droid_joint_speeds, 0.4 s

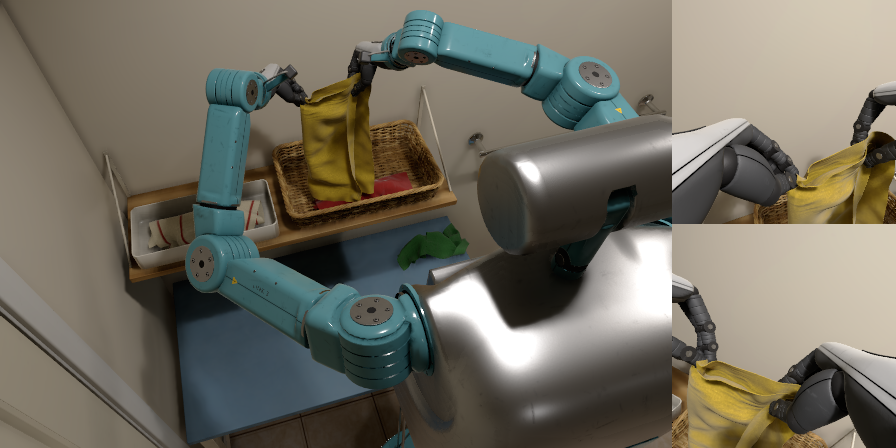R joints 102 0 -81 64 65 -71 75, 569 102 738, 7 34 -94, 100 -2 7, 0, tips 16 43 122, 23 55 126, 6 53 124. L joints 67 40 -30 88 70 -79 45, 570 215 738, 6 -61 -79, -100 -4 -5, 0, tips 16 -47 122, 22 -55 126, 6 -51 123. Torso joints 652. Base. Camera -244 346 1386, 60 -14 -79, -27 -96 -3

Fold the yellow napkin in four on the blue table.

[0.22, -0.03, 0.22, -0.04, 0.23, -0.31, -0.10, 1.00, 0.000, 0.000, 0.000, 0.000, 0.000, 0.000, 0.000, 0.000, 0.000, 0.32, 0.00, 0.04, 0.00, 0.18, -0.38, 0.13, 1.00, 0.000, 0.000, 0.000, 0.000, 0.000, 0.000, 0.000, 0.000, 0.000, 0.000, 0.000, 0.000, 0.000]
